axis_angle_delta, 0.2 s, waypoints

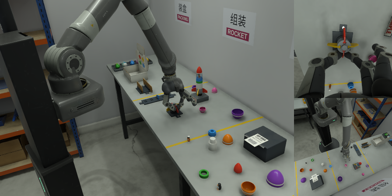R 579 -37 53, 11 -4 -99, 95 -28 12, 5, tips 0 -15 174, 30 95 176, 0 13 177, -30 95 176. Camera -237 -929 742, 51 73 -46, 78 -61 -10

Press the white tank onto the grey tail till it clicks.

position: 0.0 0.0 0.0; gripper: 1.0; thumb: 0.0 -0.4 0.1; index: 0.0 1.5 -0.8; middle: 0.0 0.4 0.1; ring: 0.0 1.4 -0.8
